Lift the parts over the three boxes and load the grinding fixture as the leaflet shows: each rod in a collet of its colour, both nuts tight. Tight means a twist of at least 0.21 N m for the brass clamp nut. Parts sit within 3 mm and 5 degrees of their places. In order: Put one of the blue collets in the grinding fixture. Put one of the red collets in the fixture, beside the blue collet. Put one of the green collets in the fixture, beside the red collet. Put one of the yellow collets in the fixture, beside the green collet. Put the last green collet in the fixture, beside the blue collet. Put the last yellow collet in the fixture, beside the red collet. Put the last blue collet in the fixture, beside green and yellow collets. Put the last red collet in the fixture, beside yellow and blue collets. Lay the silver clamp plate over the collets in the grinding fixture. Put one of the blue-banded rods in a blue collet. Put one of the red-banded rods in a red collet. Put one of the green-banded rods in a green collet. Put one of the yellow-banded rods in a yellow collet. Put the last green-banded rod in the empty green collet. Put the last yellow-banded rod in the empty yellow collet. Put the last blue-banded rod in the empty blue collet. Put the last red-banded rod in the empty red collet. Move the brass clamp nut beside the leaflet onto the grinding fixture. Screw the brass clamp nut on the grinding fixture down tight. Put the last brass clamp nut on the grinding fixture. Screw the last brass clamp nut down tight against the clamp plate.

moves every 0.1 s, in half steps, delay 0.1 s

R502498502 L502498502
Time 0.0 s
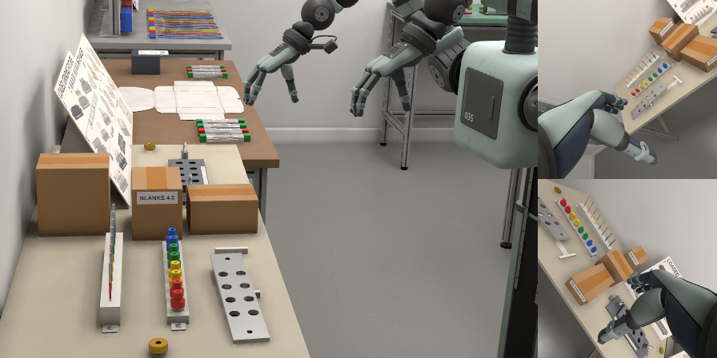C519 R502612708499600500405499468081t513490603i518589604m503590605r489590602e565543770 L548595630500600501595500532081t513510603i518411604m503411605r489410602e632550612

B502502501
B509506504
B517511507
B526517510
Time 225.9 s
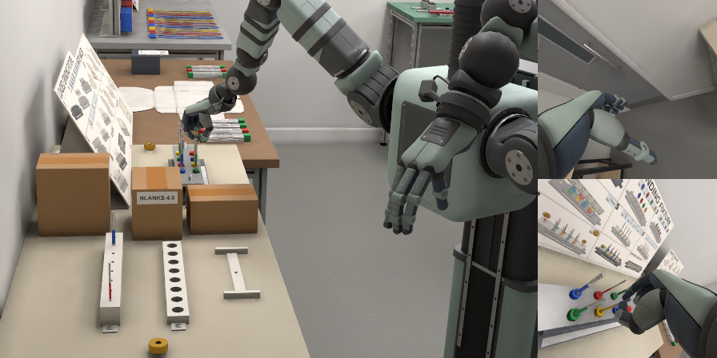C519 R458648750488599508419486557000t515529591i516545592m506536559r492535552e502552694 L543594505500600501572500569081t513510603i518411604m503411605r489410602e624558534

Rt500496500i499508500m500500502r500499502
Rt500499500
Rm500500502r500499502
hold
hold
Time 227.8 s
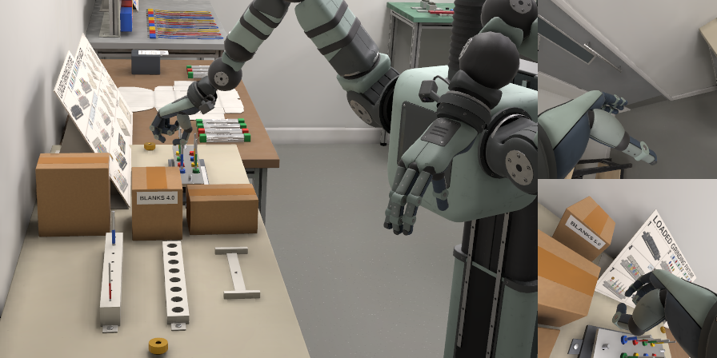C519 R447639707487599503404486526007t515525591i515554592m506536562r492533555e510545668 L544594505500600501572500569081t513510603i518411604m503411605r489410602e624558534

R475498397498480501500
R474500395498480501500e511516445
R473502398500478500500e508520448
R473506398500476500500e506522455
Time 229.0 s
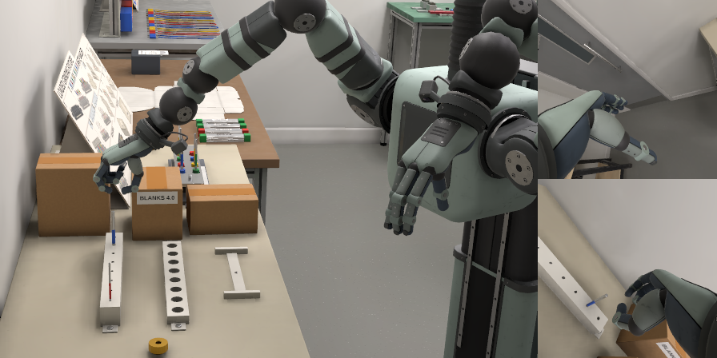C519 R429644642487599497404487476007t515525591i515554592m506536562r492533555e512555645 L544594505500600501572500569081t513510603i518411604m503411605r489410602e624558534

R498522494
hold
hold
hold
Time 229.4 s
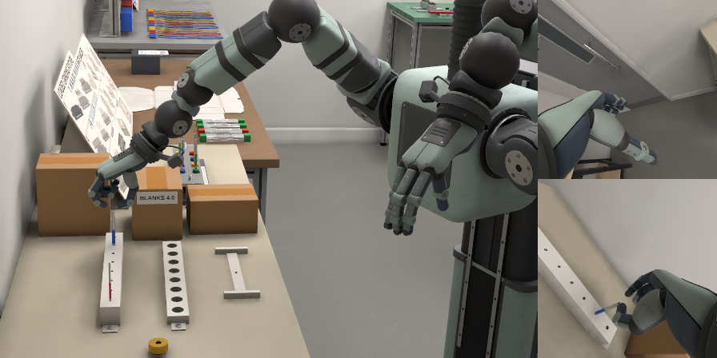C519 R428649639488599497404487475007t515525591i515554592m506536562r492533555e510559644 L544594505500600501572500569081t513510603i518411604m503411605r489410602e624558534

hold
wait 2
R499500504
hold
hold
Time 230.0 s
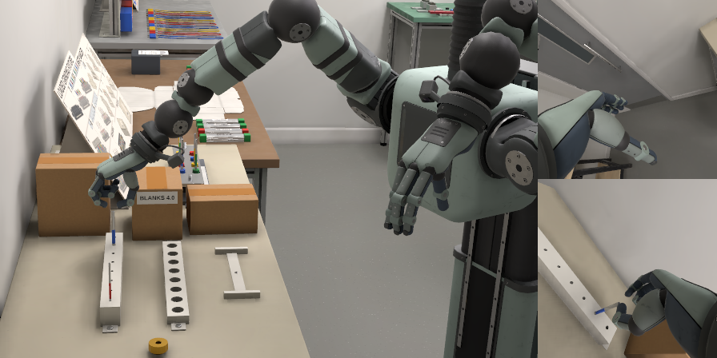C519 R428648639487599497404487475007t515525591i515554592m506536562r492533555e510559644 L544594505500600501572500569081t513510603i518411604m503411605r489410602e624558534

hold
R503512503
R503524503
R501528502
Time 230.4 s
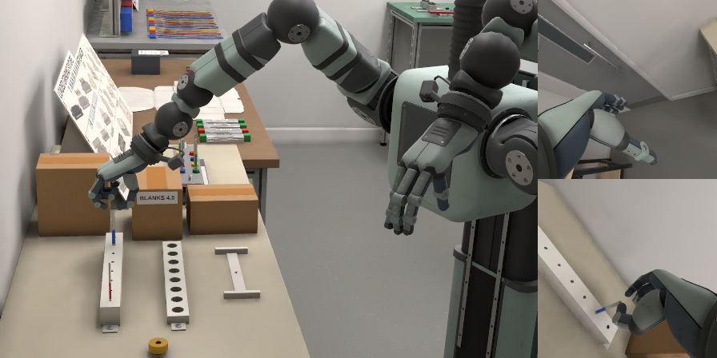C519 R429650639487599497404487475007t515525591i515554592m506536562r492533555e509559644 L544594505500600501572500569081t513510603i518411604m503411605r489410602e624558534

R501522502
R501512502
hold
R503500503
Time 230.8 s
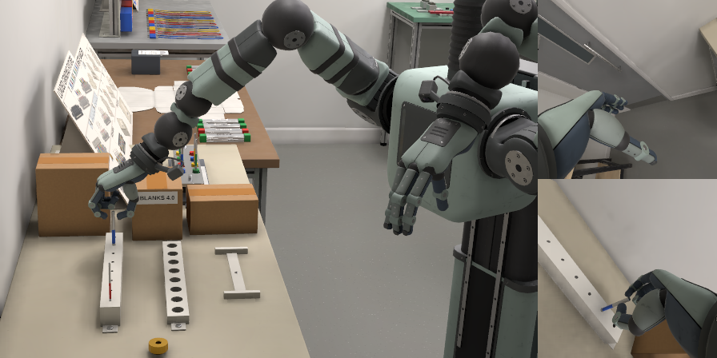C519 R428654639487599497404487475007t515525591i515554592m506536562r492533555e507562643 L544594505500600501572500569081t513510603i518411604m503411605r489410602e624558534

hold
Rt500502500i500498500
Rt500505500i501494500
hold
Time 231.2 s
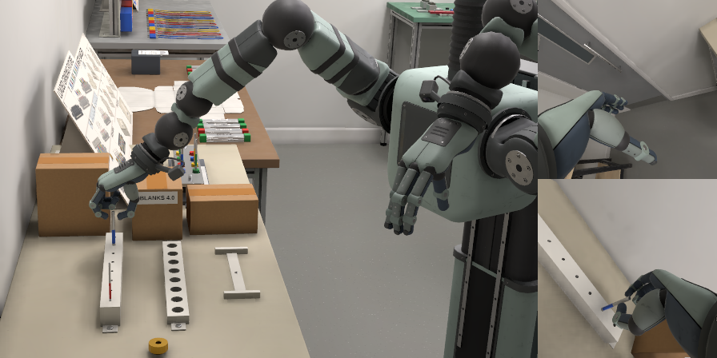C519 R428654639487599497404487475006t515526591i515553592m506536562r492533555e507562643 L544594505500600501572500569081t513510603i518411604m503411605r489410602e624558534

R501498502i501494500
Rt500502500i501494500
Rt500502500i501494499
Rt500499499i500499499
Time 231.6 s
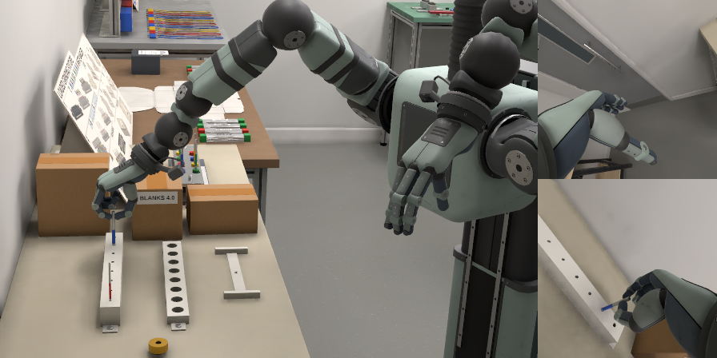C519 R428654639487599497404487475000t515530591i516546593m506536562r492533555e507562643 L544594505500600501572500569081t513510603i518411604m503411605r489410602e624558534

Rt500500498i500499498m500500499r500500499
Rm500500498
Rt500503499i500497499r500501498
Rm500500498
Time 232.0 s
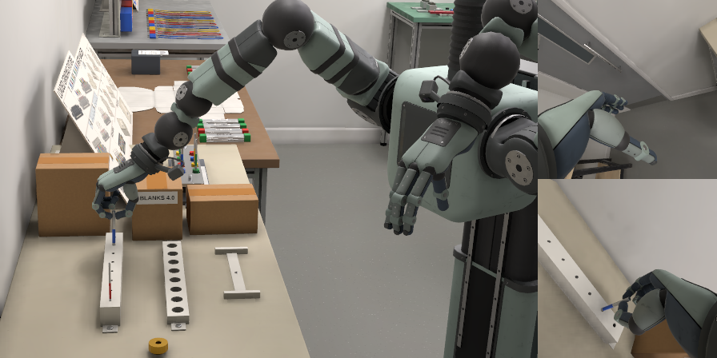C519 R428654639487599497404487475000t515529590i516545591m506536561r492534554e507562643 L544594505500600501572500569081t513510603i518411604m503411605r489410602e624558534

hold
Rr500500499
R501496502
R501478502
R501454502
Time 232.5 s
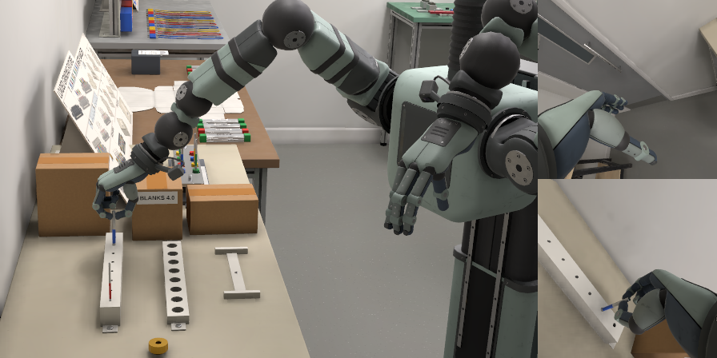C519 R428654639487599497404487475000t514529590i516544592m506536559r492534553e507562643 L544594505500600501572500569081t513510603i518411604m503411605r489410602e624558534

R501438504
R503432510
R508432535500506500500
R514434563500514500500
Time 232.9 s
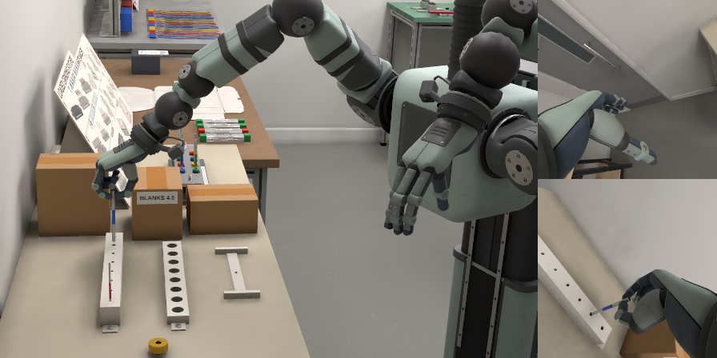C519 R428645639487599497404487475000t514529590i516544592m506536559r492534552e512555645 L544594505500600501572500569081t513510603i518411604m503411605r489410602e624558534

R519438580500518500500
R522440590500518500500e528464525
R523442593500518500500
R523442593500518500500
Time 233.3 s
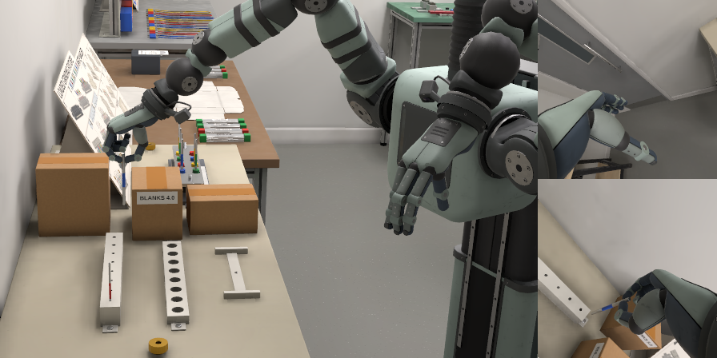C519 R432629655487599498402487486000t514529590i516544592m506536559r492534552e519546651 L544594505500600501572500569081t513510603i518411604m503411605r489410602e624558534

R522450598500516500500
R523458602500516500500
R524470605500520500500
R525478607500524500500
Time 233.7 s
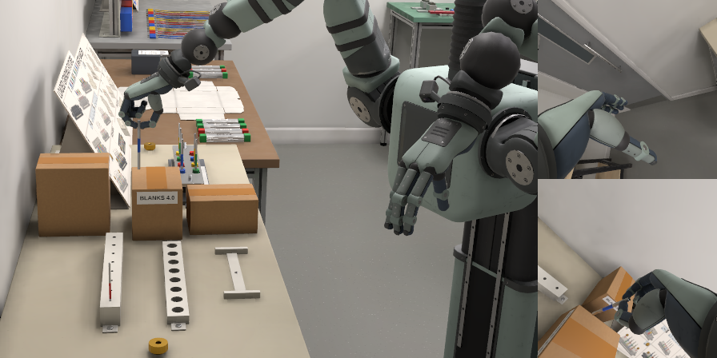C519 R437619675486599500401486498000t514529590i516544592m506536559r492534552e524539659 L544594505500600501572500569081t513510603i518411604m503411605r489410602e624558534

R527488607500528500500
R526494605502528499500
R527498607502526499500
R525500609500524500500e488498537
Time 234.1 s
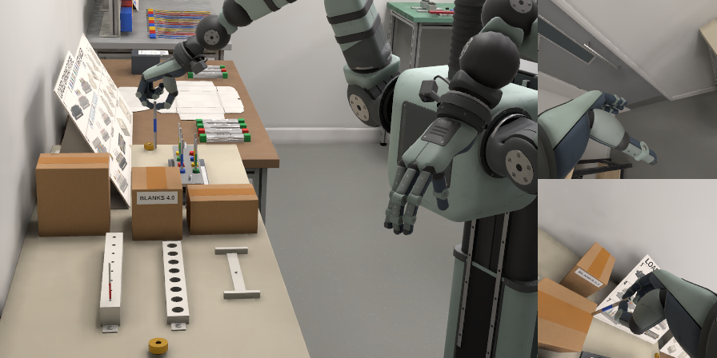C519 R442616698486599502403486517000t514529590i516544592m506536559r492534552e526536667 L544594505500600501572500569081t513510603i518411604m503411605r489410602e624558534

R525500609500522500500e478506525
R527498609500522500500e476508526
R527498607500522500500
R527498607501522502500e478506540
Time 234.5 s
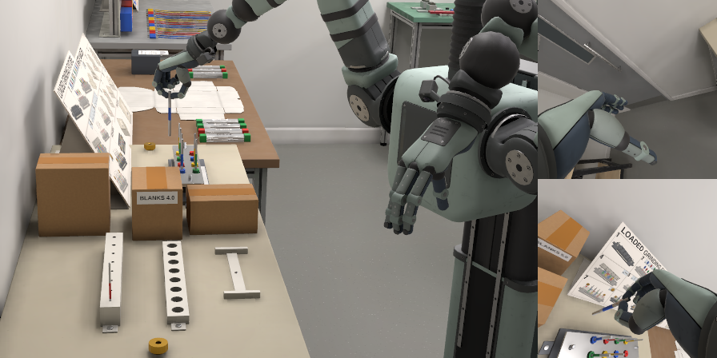C519 R448616721487599504407487534000t514529590i516544592m506536559r492534552e522536674 L544594505500600501572500569081t513510603i518411604m503411605r489410602e624558534

R527500607502524501500e470512534
R527500607502524499500e474512539
R524500597500524500500e483512542
R522504590500526500500
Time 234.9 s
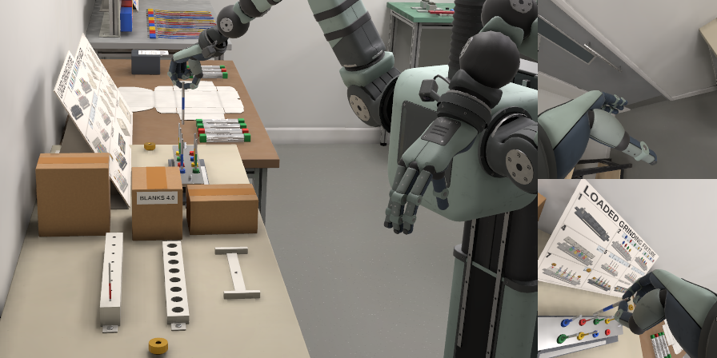C519 R453616744488599507414486549000t514529590i516544592m506536559r492534552e518538683 L544594505500600501572500569081t513510603i518411604m503411605r489410602e624558534

R519532574500518500500
R517562558502508501500
R510584535
R503586512500500500500
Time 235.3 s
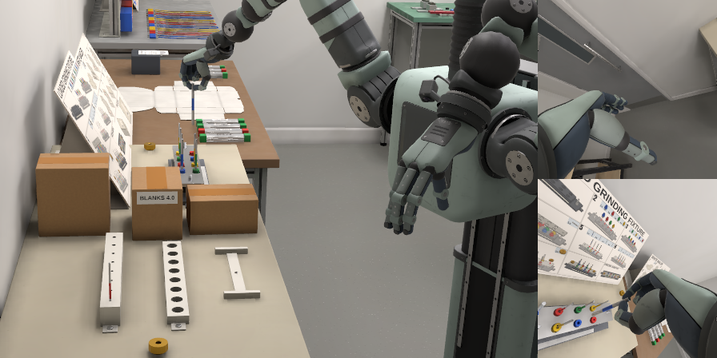C519 R457623760489599508421486560000t514529590i516544592m506536559r492534552e513542693 L544594505500600501572500569081t513510603i518411604m503411605r489410602e624558534

R502572501
R504550499
R505526496
hold
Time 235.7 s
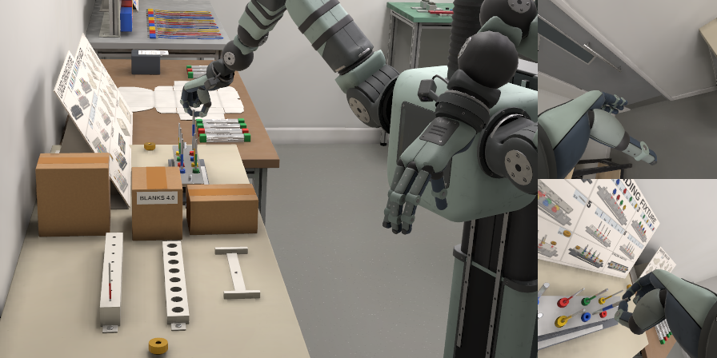C519 R457637762489599508421486560000t514529590i516544592m506536559r492534552e507548699 L543594505500600501572500569081t513510603i518411604m503411605r489410602e624558534

hold
hold
R501498502
hold
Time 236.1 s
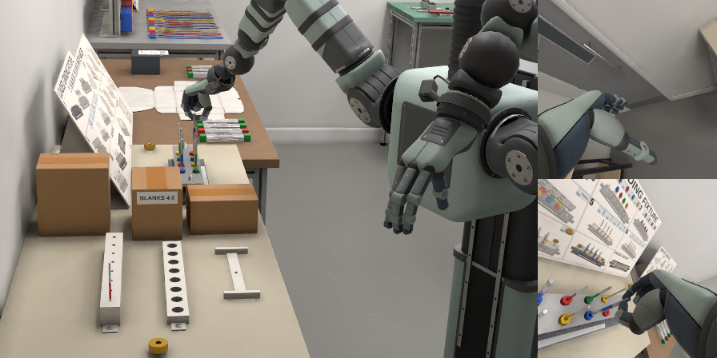C519 R457639761489599508421486560000t514529590i516544592m506536559r492534552e507548700 L544594505500600501572500569081t513510603i518411604m503411605r489410602e624558534

R502502501
R502506501
R501510502
R500510500
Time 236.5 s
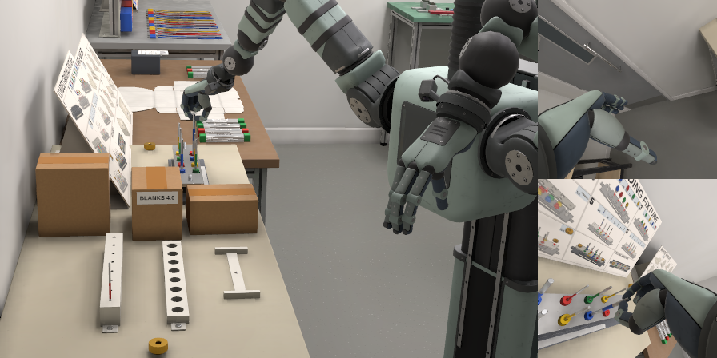C519 R457640761489599508421486560000t514529590i516544592m506536559r492534552e506549700 L543594505500600501572500569081t513510603i518411604m503411605r489410602e624558534

R502510499
R502508499
R502506501
hold
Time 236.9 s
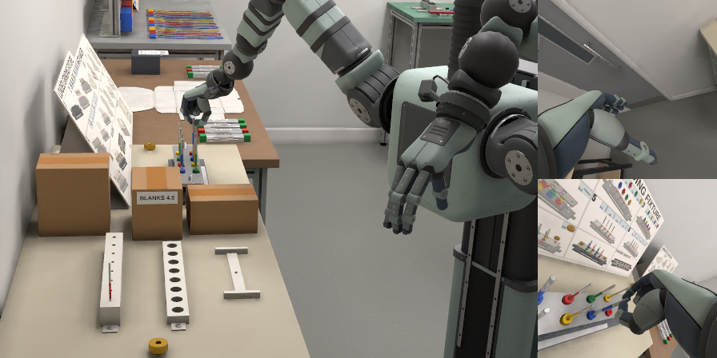C519 R457642761489599508421486560000t514529590i516544592m506536559r492534552e505550701 L543594505500600501572500569081t513510603i518411604m503411605r489410602e624558534

hold
hold
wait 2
R504498499
hold
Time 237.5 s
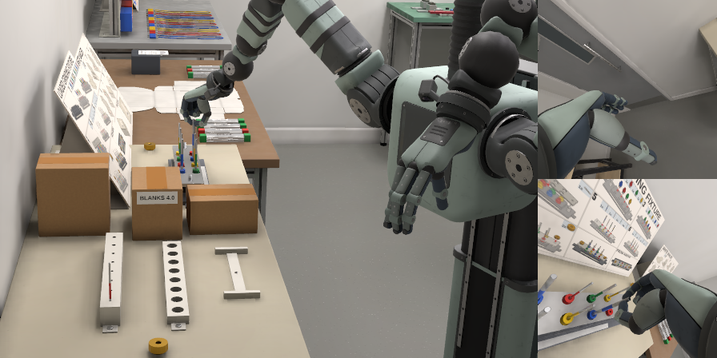C519 R457643761489599508421486560000t514529590i516544592m506536559r492534552e505550701 L543594505500600501572500569081t513510603i518411604m503411605r489410602e624558534

hold
R502498499
hold
R502500499
R502510501
R502522501
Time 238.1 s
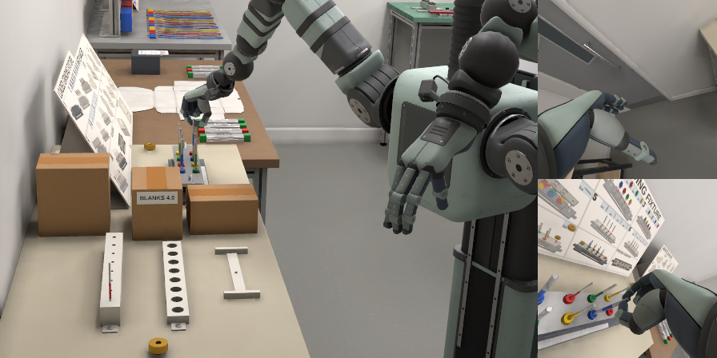C519 R457643761489599508421486560000t514529590i516544592m506536559r492534552e505550701 L543594505500600501572500569081t513510603i518411604m503411605r489410602e624558534

R502526501
R502524501
R502514501
hold
